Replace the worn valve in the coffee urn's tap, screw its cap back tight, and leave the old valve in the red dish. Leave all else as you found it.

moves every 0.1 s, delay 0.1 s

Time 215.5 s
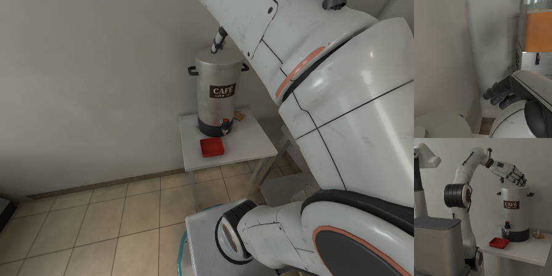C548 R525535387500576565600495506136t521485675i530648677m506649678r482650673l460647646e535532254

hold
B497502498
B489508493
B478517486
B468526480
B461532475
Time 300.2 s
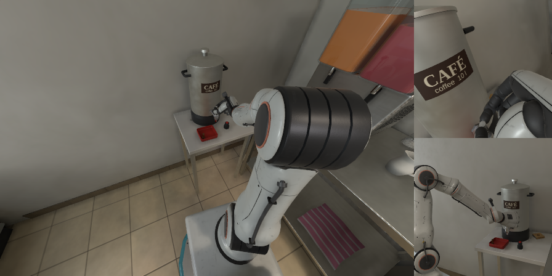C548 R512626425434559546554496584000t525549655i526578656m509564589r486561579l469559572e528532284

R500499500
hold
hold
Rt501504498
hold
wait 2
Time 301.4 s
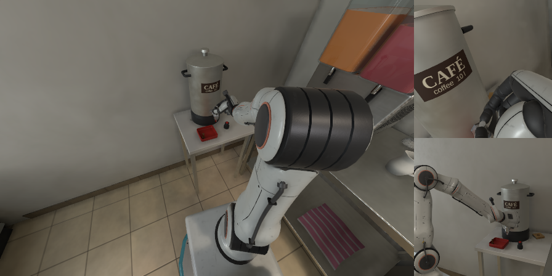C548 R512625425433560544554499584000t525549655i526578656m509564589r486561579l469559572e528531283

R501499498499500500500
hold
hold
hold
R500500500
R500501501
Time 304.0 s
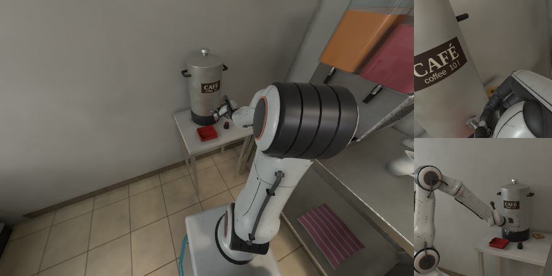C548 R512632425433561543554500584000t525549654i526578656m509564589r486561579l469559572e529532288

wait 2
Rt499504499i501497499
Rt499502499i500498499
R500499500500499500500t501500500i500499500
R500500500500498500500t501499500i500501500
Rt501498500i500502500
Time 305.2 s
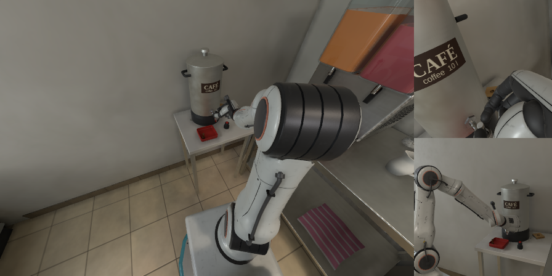C548 R515631423433561543554501584011t525543655i525586656m509563592r486561582l469558574e529532285

R518494488t499495500i499508500m500500509r500497507l501498506
R515494490m500500506r500501505l500500504
R510495493r500501505l500500502
R505497496r500500503l500500503
Rt500501500m500500501r500499502l501500502
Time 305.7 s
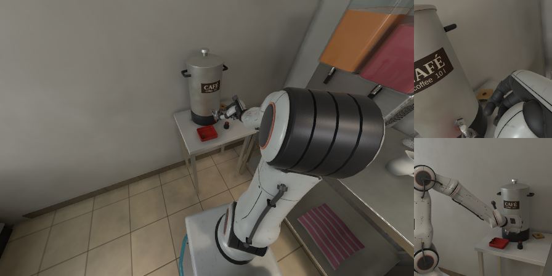C548 R522628419433560543555500584023t524535655i524597656m509562604r486559590l469556582e529531281

Rr500499502l501500502
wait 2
Rt500499502i500502503m499500502
Rt500491511i500512514m499501516
Rt500474521i501531521m498513544
Rt499458519i506543517m499553565
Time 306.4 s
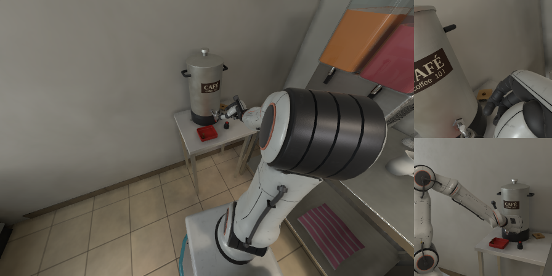C548 R523628418433561543554501584031t524531662i523606666m508561615r486557594l470556584e529531281

Rt501460509i506537505m501583553
Rt498475500i507515500m502573526
Ri505506499m502536504
Rt498496499m501512500
Rm500504500
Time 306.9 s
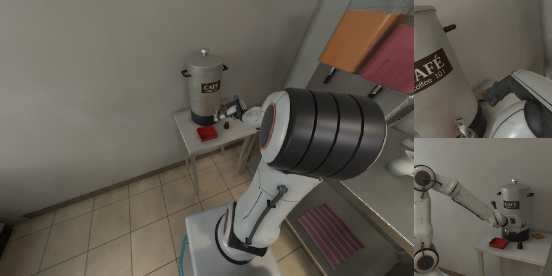C548 R523628418433561543554501584136t522486676i532648677m509645678r486557594l470556584e529531281

hold
R501500499501498498500t500511501i500492501m500492500
R503501498502495495500t500517501i500486501m500488500
R506503498503490490500t500516501i500486501m500488500
R509505497504483484500t499512500i501489500m500488500
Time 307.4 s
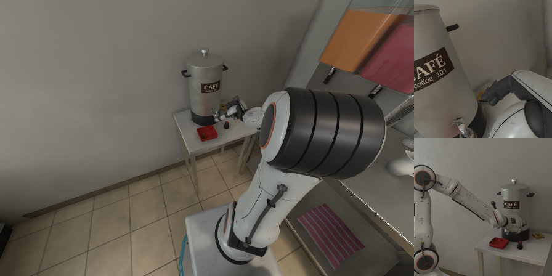C548 R524629418434564540550496587119t522498676i533637678m509639678r486557594l470556584e530531282

R511507498506475476500t499512500i501489500m500488500
R512510499508467470500t500514500i500489500m500488500
R512512504509463466500t500513500i500489500m500488500
R510515510509461465500t500511500i500489500m500488500
R506518517509461466500t500510500i500489500m500488500
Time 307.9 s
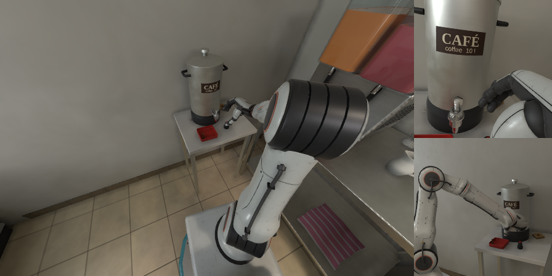C548 R531636417460589520486473595083t521517677i534620678m509621678r486557594l470556584e536534295

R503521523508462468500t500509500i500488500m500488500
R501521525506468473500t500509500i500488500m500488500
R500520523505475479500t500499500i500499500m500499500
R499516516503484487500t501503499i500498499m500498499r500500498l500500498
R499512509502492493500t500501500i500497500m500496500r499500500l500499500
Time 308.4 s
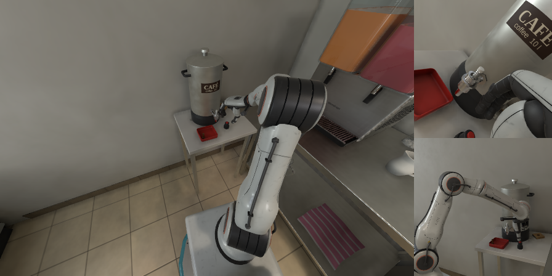C548 R534648429498599517424488564059t521526677i534607678m509607678r486557594l470556584e538542313

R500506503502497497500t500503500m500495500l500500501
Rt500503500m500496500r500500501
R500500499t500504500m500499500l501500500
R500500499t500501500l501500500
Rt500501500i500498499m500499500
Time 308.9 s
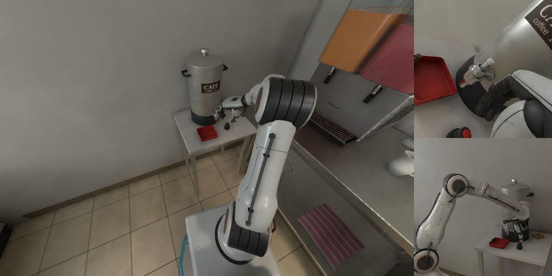C548 R534651431502598519420490560050t522531676i534602678m509602678r486557594l470556584e538543314

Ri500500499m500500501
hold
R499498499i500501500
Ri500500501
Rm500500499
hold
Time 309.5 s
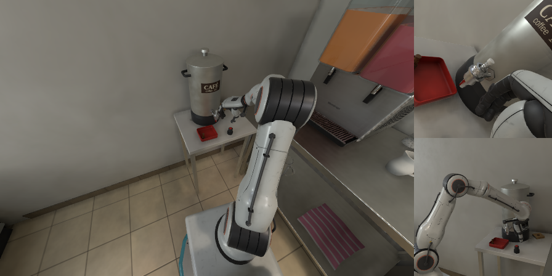C548 R534651431502598519421490560050t522531676i534602678m509602679r486557594l470556585e538543314

hold
R501499494
R503499489
R506498483
R508498478499499500500
R508498476
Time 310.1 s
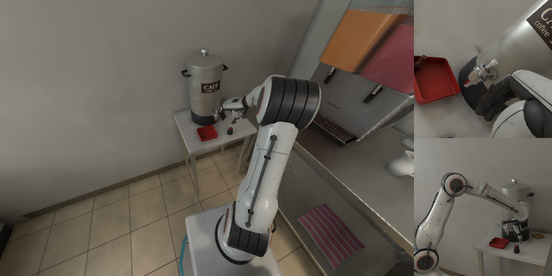C548 R535651427502598519420490560050t522531676i534602678m509602678r486557594l470556585e538541311

R507499477
R505499481
R504499487
hold
R501500498
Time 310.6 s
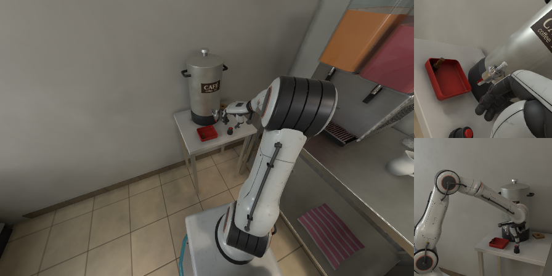C548 R539650416501598519420490559050t522531676i534602678m509602678r486557594l470556585e538538304

hold
hold
R500501499t500502500i500496499m500498500
R500505499t500504500i500494499m500496500
R500511499i500495500m500496500
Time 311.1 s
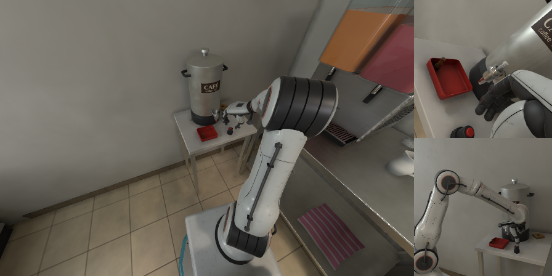C548 R539651416502598518420490559049t522532676i534601678m509602678r486557594l470556585e538538304

R500516500t500503500i500497500m500496500
R499518500500501500500t500503500i500497500m500496500
R499517499i500496500m500496500
R500512499t499503500i500496500m500496500
R500507499t499503500i500496500m500496500
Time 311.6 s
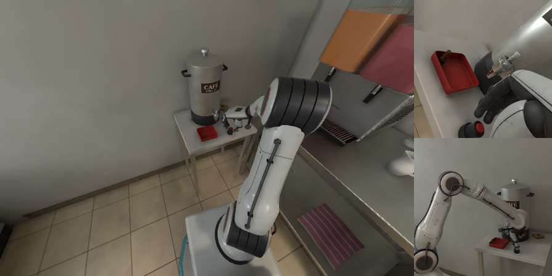C548 R539660416502598517420491560036t522537676i534593678m509595678r486557594l470556585e540540309

R500503499t500503500i500496500m500496500
Rt500503500i500496500m500496500
Rt500504500i500496500m500496500
Ri500496500m500496500
Rt500504500i500496500m500496500
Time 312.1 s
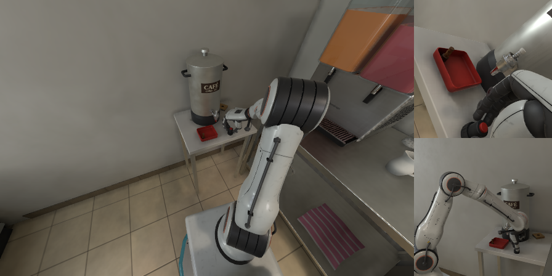C548 R539662416502598518420491560026t521541676i534588678m509589678r486557594l470556585e540541309

Rt500499500i500496500m500501500
Rt500501500i499500500m500499500
Rt500506499i499499499m500497499r500500499l500500499
Rt501511497i499497498m500495498r500500496l500500496
Rt501510498i500496499l501500496
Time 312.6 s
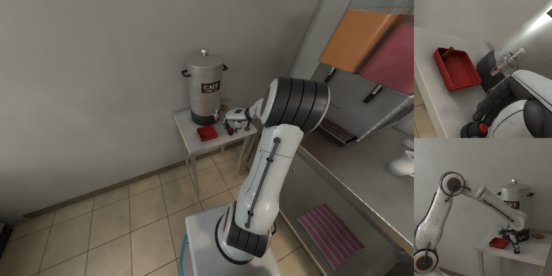C548 R539662416502598518420491560023t521542677i533586678m509588678r486557593l470556584e540541309

Rm500495498r500500496l501501496
Rr500500496l501501496
R500500500i499496499r500500496
Rt500509498r500501496l500501497
Rr500501496l500501497
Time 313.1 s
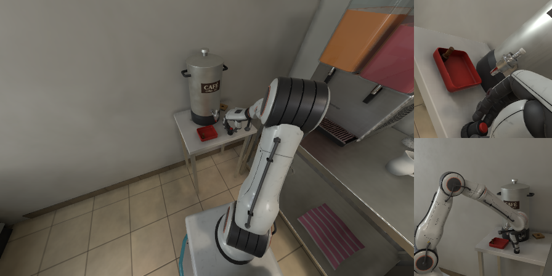C548 R539662416502598518420491560022t522543677i534585678m509588678r486557587l470557578e540541309

Rt500510497i499495498r500501496l500501497
R500496499t500511497m500494498r499501496l500501497
R500491499501499500500l500501497
R500480499501497500500r499502498l500501498
R499467499501495500500m499494498
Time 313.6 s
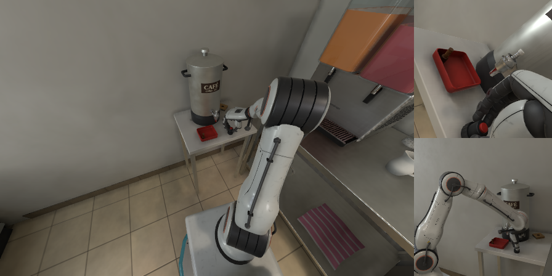C548 R539659416502598518420490559021t521543676i533585677m509587678r486558581l469559573e539540307

R498455500501492501500r500502499
R496447500502487501500t501512497i499495499r500502499
R492443502502481500500
R486443503502477500500
R481449504501473501500
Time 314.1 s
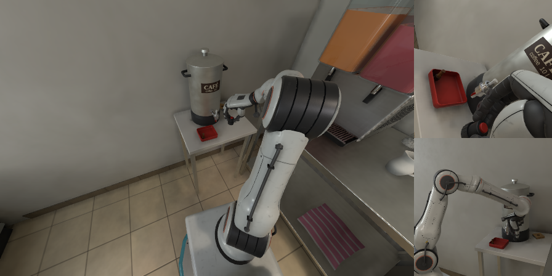C548 R536633417497597522408488537021t522544676i533585678m508587678r486561580l469559572e538538304

R478456505500468500500
R474468508499466499500
R472481509498467499500
R472491508496470499500
R475498507496475499500
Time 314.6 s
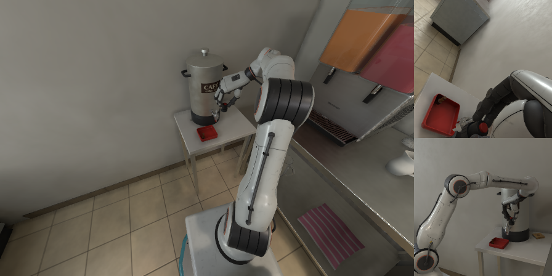C548 R522615421486597518403490479021t522544676i533585678m508587678r486561580l469559572e538549323

R480501505497482499500
R486501503497489499500
R492500501498494499500
R497500500499498500500
hold
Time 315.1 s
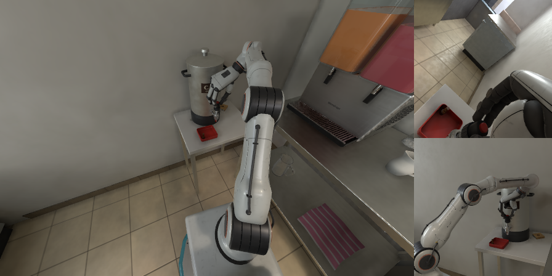C548 R514615422485598510411491456021t522544676i533585678m508587678r486561580l469559572e536557333

hold
hold
R499501498501500499500
R499503496503500497500
R498505495505500496500
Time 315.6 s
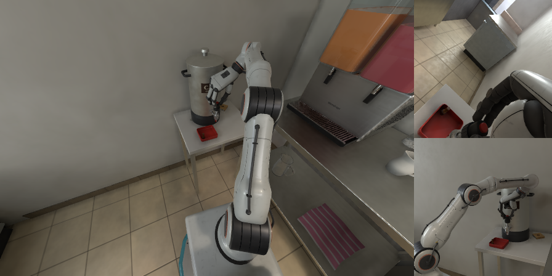C548 R514616422486598510411492456021t522544676i533585678m508587678r486561580l469559572e536557333

R498507495505500496500t500512497
R498507496504500497500
R499505497503500498500
hold
hold
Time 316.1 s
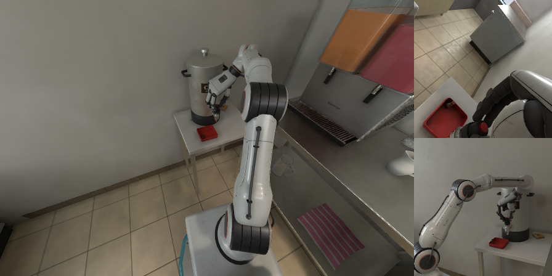C548 R514619421492598517410500456021t521544676i533585678m508587678r486561580l469559572e534551327

hold
hold
R500501499
R500503499
R500504499
R500503498
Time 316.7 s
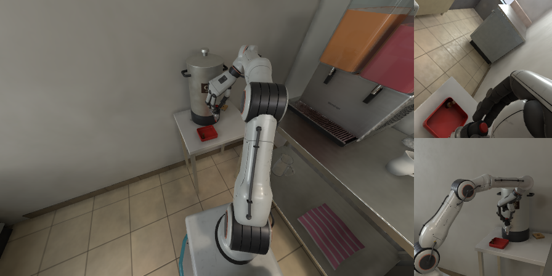C548 R514621421492598517410500456021t521544676i533585678m508587678r486561580l469559572e534551327

R500502497
R499501496
R499501497
R500501498
R500502498
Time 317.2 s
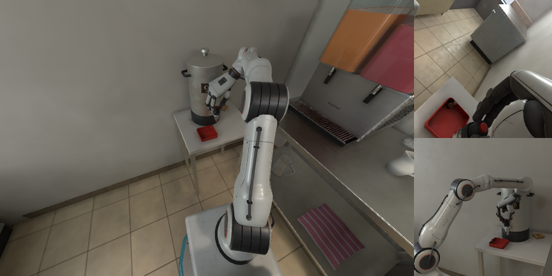C548 R513622420492598517410500456021t521544676i533585678m508587678r486561580l469559572e533550326

R500502499
R500501500
R501500501
R502500502499500500500
R502500502497500501500
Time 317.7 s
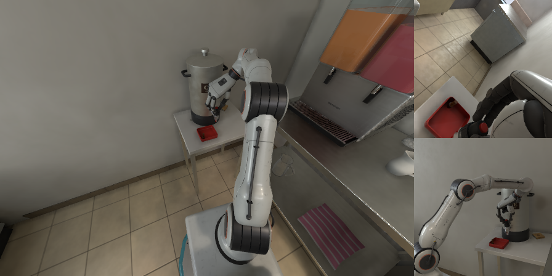C548 R514623421491598517410500456021t521544676i533585678m508587678r486561580l469559572e534551327

R501501502496500502500
R501501502495500502500
R501502501496500502500
R501503501497500501500
R500502500
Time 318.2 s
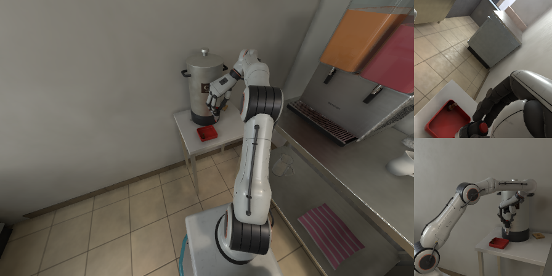C548 R514624422488599510410494456021t521544676i533585678m508587678r486561580l469559572e535556332

R500503499t499511497
hold
hold
R500501499500503501500t500513496i499493498m500493497
R500501499500507501500t500515496m500492497
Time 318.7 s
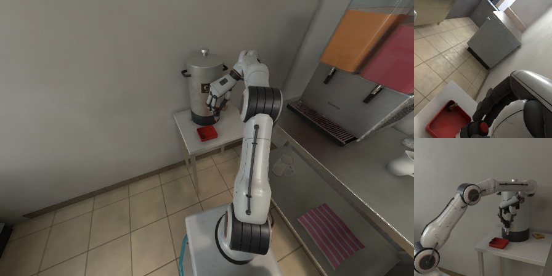C548 R514625422488599509410493457021t521544676i533585678m508587678r486561580l469559572e535557333

R500501499501513502500t500516496i499492498
R500501498501520502500m500491497
R500501498501528502500
R500502498502535501500
R499502498502539501500
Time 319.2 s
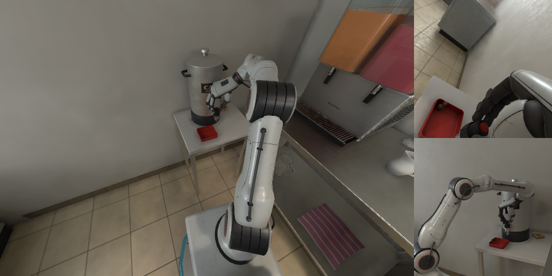C548 R514625422489599513401490492020t520544676i534584678m509588678r486561580l469559572e536548323

R499501498501541501500
R500502498501541501500t502516495
R500502498501541502500
R500502499500540503500
R501502499500537505500
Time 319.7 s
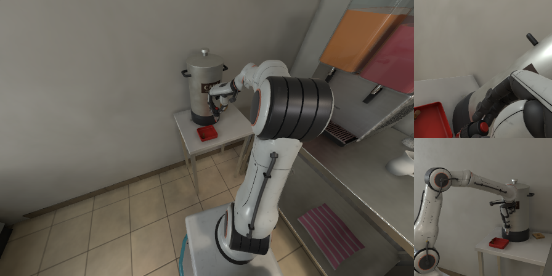C548 R513625422499599516428488568020t520545676i534584678m509588678r486561580l469559572e530534295

R502502499500533506500t503515496
R502502499499529506500
R502502499498525506500
R502502499498522505500
R502502499498519503500
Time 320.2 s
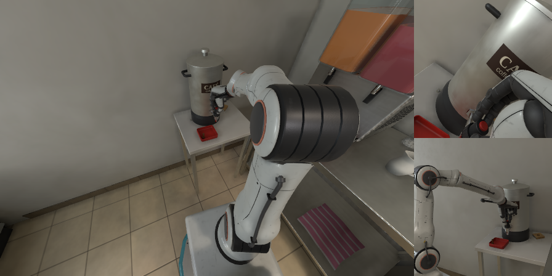C548 R514625422496599514469486594020t521546676i534586679m509589678r486561580l469559572e528532286

R501502498498517503500t501514497i498490497m499489496
R501502498498516503500
R500502499497516502500
R500503499497516501500
R500503499497517501500
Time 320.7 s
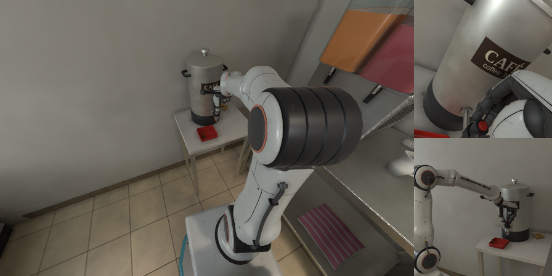C548 R513625422495599511504489599020t522545676i534586679m509588678r486561580l469559572e526532284

R500503498496518500500
R500503498496521500500
R500503499496524501500
R500503499497530501500
R500503498497536502500
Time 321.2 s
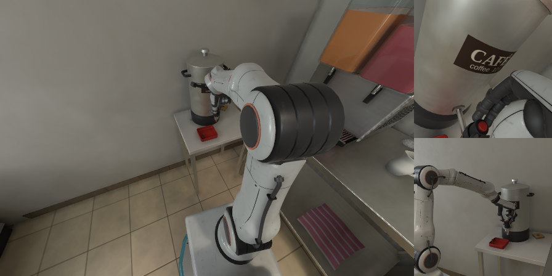C548 R513625422496600507546495588020t522545676i534585679m508587677r486561580l469559572e523533289

R500503498498541503500
R500503498500544505500
R500503497501539505500t500515495i498490496m500492497
R500503497501532504500
R499503497501521503500
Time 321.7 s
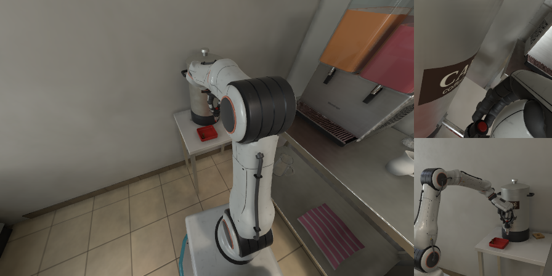C548 R514625423495599512593500535020t522544676i534584678m509586677r486561580l469559572e517537302

R499503497501513503500
hold
R499502498500502501500
Ri498492497m500494499
hold
